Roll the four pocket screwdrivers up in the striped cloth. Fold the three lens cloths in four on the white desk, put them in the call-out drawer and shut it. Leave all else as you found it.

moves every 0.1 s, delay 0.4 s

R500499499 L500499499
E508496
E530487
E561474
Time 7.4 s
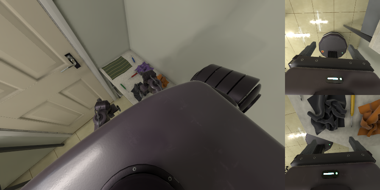C566 R511673336500600500579500561110e552618255 L443686293500600500579500561110e453621203 E462565

E593460
L500500499 E620448
E638440
E646437
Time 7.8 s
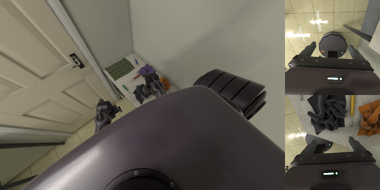C564 R518673334500600500583500555110e553619251 L447686296500600500583500555110e451621206 E466564

E642439
E627446
E601457
E568471
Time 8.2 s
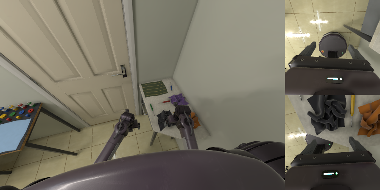C551 R565677309500600500600500506110e554622219 L485690311500600500600500507110e443625231 E496551

hold
hold
hold
hold
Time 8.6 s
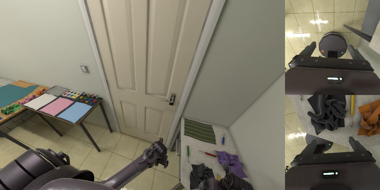C538 R595682262500600500589500455110e540627190 L527694305500600500589500455110e451630257 E527538

hold
hold
hold
L499481499
L499463499
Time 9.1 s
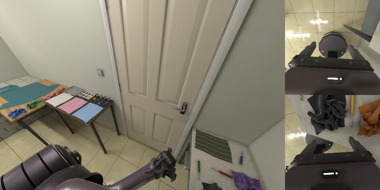C536 R598682254500600500585500447110e536628187 L533695302500600500585500447110e453631261 E532536

L499457499
L499461499
L499476500
L499492500
hold
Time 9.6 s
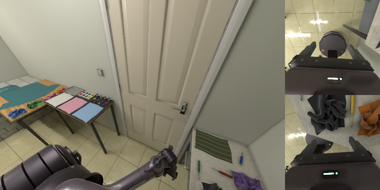C536 R598682254500600500585500447110e536628187 L533685301500600500585500447110e452631261 E532536

hold
hold
hold
hold
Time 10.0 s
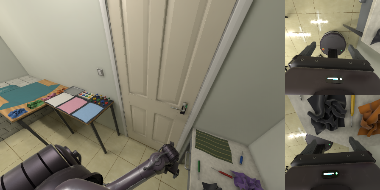C536 R598682254500600500585500447110e536628187 L533676302500600500585500447110e453631261 E532536

L499499499
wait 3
B501501498
B502503494
B504507487
B507511479
B510515472
L498500501 B512518466
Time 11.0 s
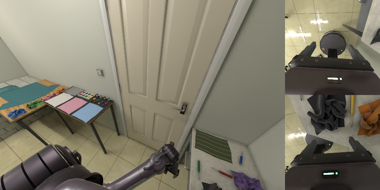C536 R598682254500600500585500447110e537628187 L533676302500600500585500447110e453631261 E532536

B514521459
B516524453
B518527447
B520529442
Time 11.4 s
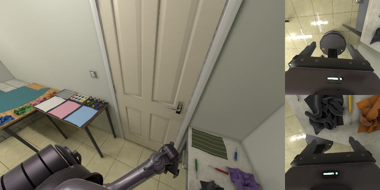C536 R597682254500600500585500447110e537628187 L533676302500600500585500447110e453631260 E532536

B523531437
B524534433
B525536429
B527537426
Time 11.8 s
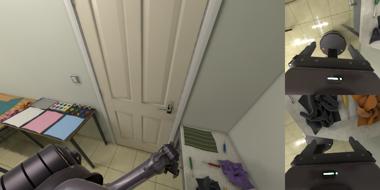C536 R598682254500600500585500447110e538628187 L533676302500600500585500447110e453631259 E532536

B528538423
B529540421
B529541419
B530541418
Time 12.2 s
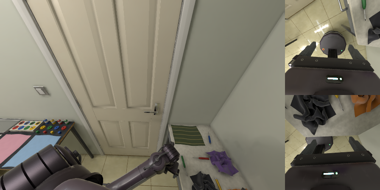C536 R598682254500600500585500447110e539628186 L534676302500600500585500447110e453631258 E532536

B530540418
B530540418
B529540419
B528540421
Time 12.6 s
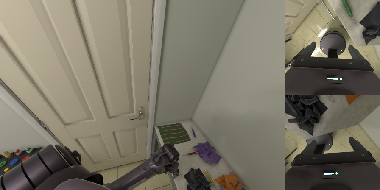C536 R598682254500600500585500447110e539628186 L533676302500600500585500447110e453631258 E532536

B528539422
B527538425
B526536429
B524534432
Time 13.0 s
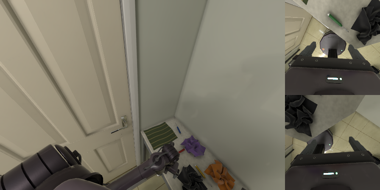C536 R598682254500600500585500447110e539628186 L533676301500600500585500447110e453631258 E532536

B522532436
B520529441
B519527447
B517524453
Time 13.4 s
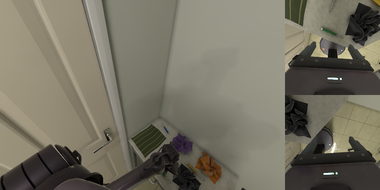C536 R598682254500600500585500447110e539628186 L534676301500600500585500447110e453631258 E532536

B514521459
B512518465
B510515471
B507511478
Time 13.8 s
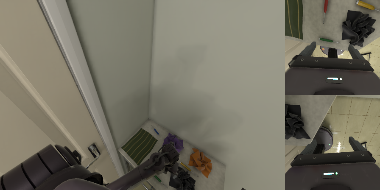C536 R598682254500600500585500447110e538628186 L533676301500600500585500447110e453631259 E532536

B504508485
B502504492
hold
hold
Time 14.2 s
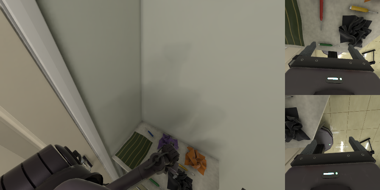C536 R598682253500600500585500447110e537628186 L533676301500600500585500447110e453630260 E532536

R500500499
hold
hold
hold
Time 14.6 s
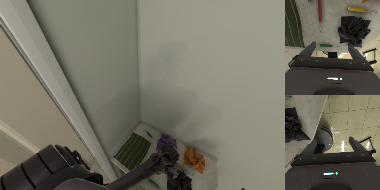C536 R598682254500600500585500447110e537628187 L533676301500600500585500447110e453631261 E532536

hold
hold
E498502
E481518
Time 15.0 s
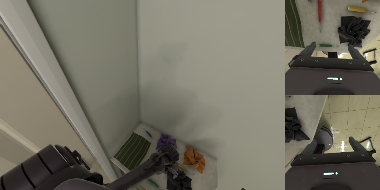C536 R598682254500600500585500447110e536628187 L533676301500600500585500447110e453631261 E532536

E454543
E428568
E418578
E431566
hold
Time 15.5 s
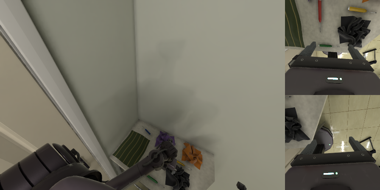C538 R596682258500600500587500451110e538627189 L530675303500600500587500451110e451630260 E529538

hold
hold
hold
hold
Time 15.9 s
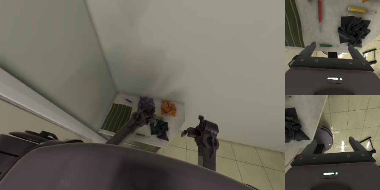C555 R582676291500600500598500481110e549621207 L505670313500600500598500481110e444624247 E511555

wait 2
L498503497500493500494
L496506494500485500488
L495507493500483500500
L496507493500483500482
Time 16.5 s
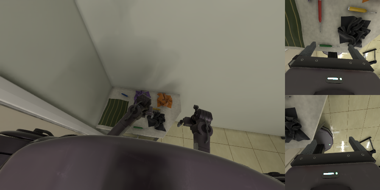C558 R580675294500600500599500484110e550620209 L502669314500600500599500484110e444623245 E509557

L496507493500483500500
L495507493500483500494
L496507493500483500500
L496507493500483500494
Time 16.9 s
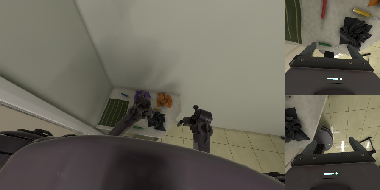C558 R580675294500600500599500484110e550620209 L501671312500600500600500502101e442623244 E509557

L495507494501483500500
L495507494501483500494
L496507493500483500500
L496507493500483500494
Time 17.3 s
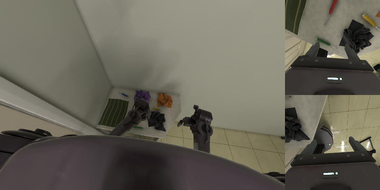C558 R580675294500600500599500484110e550620209 L500674309500600499596500528086e439623243 E509557

L496507493500483500500
L496507493500483500494
L496507493500483500500
L496507494500483500494
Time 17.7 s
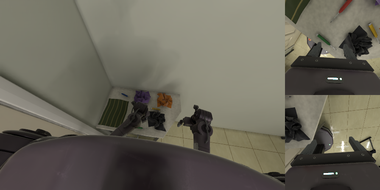C558 R580675295500600500599500484110e550620209 L498678307500600500585500552074e437623241 E509557

L495506494500483500500
L496506494500483500494
L496507493501483500500
L496508493501483500492
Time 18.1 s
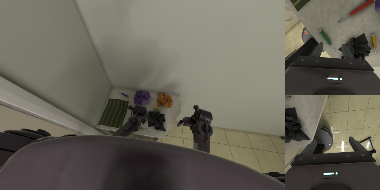C558 R580675295500600500599500484110e550620209 L496681304500600500568500573062e436622239 E509557

L496511495500483500500
L498514496500483500492
L499516496500483500500
L498515497500485500500
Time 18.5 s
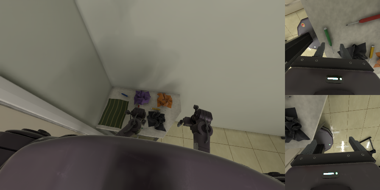C558 R580675295500600500599500484110e550620209 L495684302500600500547500588050e436622237 E509557

L499509498500491500500
L499503498
hold
hold
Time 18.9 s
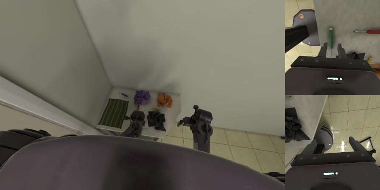C558 R580675295500600500599500484110e550620209 L494691300500600500522500598034e440622233 E509557

L499507500
L500514500
L500511499
L500505499
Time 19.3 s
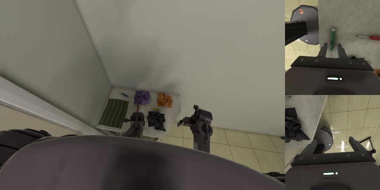C558 R580675295500600500599500484110e550620209 L493693299500600500514500599034e442622232 E509557

L499503499
L499502500
L499501500
hold
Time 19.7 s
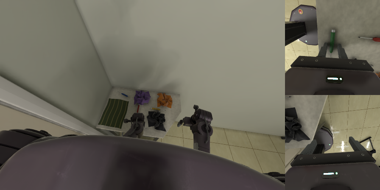C558 R580675295500600500599500484110e550620209 L493697300500600500514500599034e445622231 E509557

hold
L499501500500500500495
hold
L499501500500500500495
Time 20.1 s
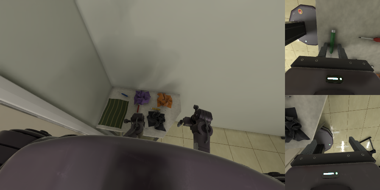C558 R580675295500600500599500484110e550620210 L494698300500600500514500599034e445622231 E509557

L499501499500500500495
L499500499500500500496
hold
L499500499500500500495
hold
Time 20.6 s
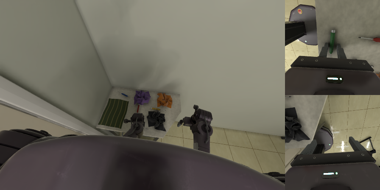C558 R580675295500600500599500484110e550620210 L493698300500600500514500599028e445621231 E509557

L500500499500500500495
L500499499
L500499499500500500495
hold
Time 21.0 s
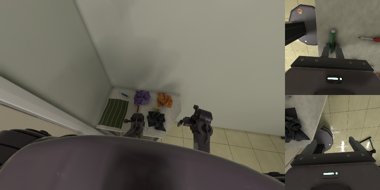C558 R580675295500600500599500484110e550620210 L493698300500600500514500599019e445621230 E509557

hold
hold
L499499499500500500496
hold
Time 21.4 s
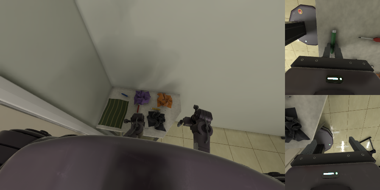C558 R580675295500600500599500484110e550620209 L494698300500600500514500599013e445621230 E509557

L499499500500500500504
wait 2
L498492500
L497485501
L496482502
L495483504
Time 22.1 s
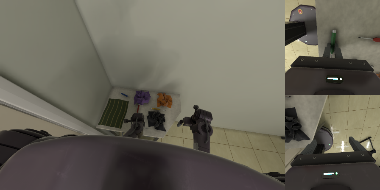C558 R580675295500600500599500484110e550620209 L493698300500600500514500599013e445622231 E509557

L485487512
L476492520
L471495524
L472496524
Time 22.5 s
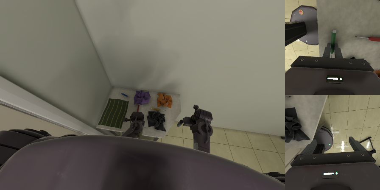C558 R580675295500600500599500484110e550620210 L493693300500600500514500599013e442622232 E509557

L472495524
L471495524
L471495525
L471496525
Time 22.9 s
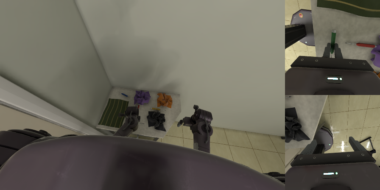C558 R580675295500600500599500484110e550620209 L484689308500600499514501599013e441622234 E509557

L471498525
L471502525
L472503525
L472503525501500500500
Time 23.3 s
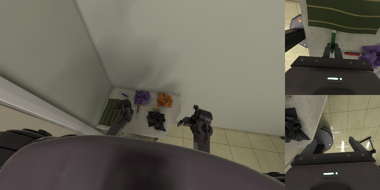C558 R580675295500600500599500484110e550620209 L471687320500600500514500599013e443623237 E509557

L471503525
L472503525
L472502525
L473503524
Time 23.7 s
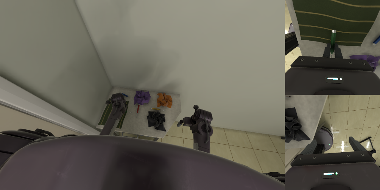C558 R580675294500600500599500484110e550620209 L459687331500600499514501599013e447623244 E509557

L481507517
L489510509
L493511505
L494511505
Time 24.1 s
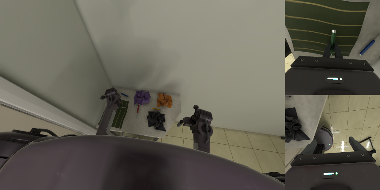C558 R580675294500600500599500484110e550620209 L446689343500600500514500599013e448623254 E509557

L496509503
L498506500
L500504499
L501503499
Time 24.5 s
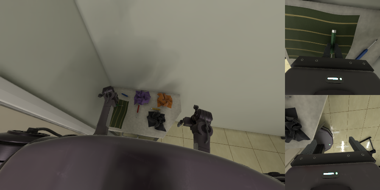C558 R580675294500600500599500484110e550620209 L440693348500600500514500599013e449622260 E509557

L500502499
hold
L500499499
hold
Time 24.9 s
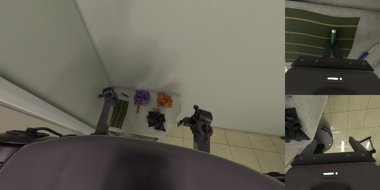C558 R580675294500600500599500484110e550620209 L439697349500600500514500599013e449621262 E509557

hold
hold
L500499499500500500510
L500499499500500500507
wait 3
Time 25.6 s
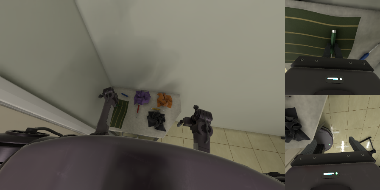C558 R580675294500600500599500484110e550620209 L439697349500600500514500599013e449621262 E509557

hold
L500496499
L500489499
L500484499500500500504
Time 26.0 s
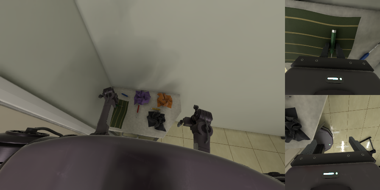C558 R580675294500600500599500484110e550620209 L439697349500600500514500599021e449621262 E509557

L500483499
L500487499
L500493499
hold
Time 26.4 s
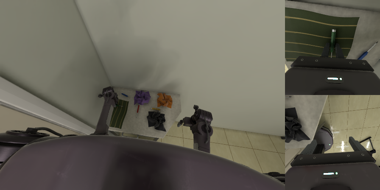C558 R580675294500600500599500484110e550620209 L439694349500600500514500599020e449621262 E509557

hold
hold
hold
L509499516501506500500
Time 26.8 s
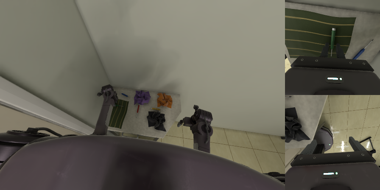C558 R580675294500600500599500484110e550620209 L439690349500600500514500599024e448622261 E509557

L518499533503513500504
L522499539503516500500
L522500538503516500506
L522499538504515500500
L521499535504514500500
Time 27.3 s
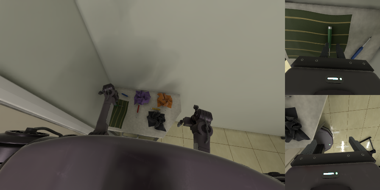C558 R580675294500600500599500484110e550620209 L442690355500600501521499598024e448621264 E509557

L514503523502509500500
L506508511501503500500
L503511506
L502510505
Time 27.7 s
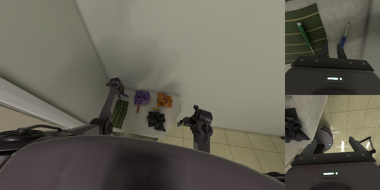C558 R580675294500600500599500484110e550620209 L451690371501600506543495590030e451616278 E509557

L501508503
L500505500
L500503499
L500503499
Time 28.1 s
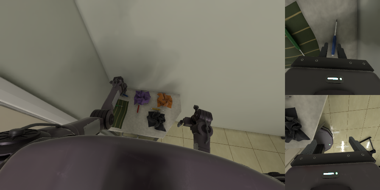C558 R580675294500600500599500484110e550620208 L455694377501600507548494588030e452610287 E509557

hold
hold
L500499499500500500495
hold
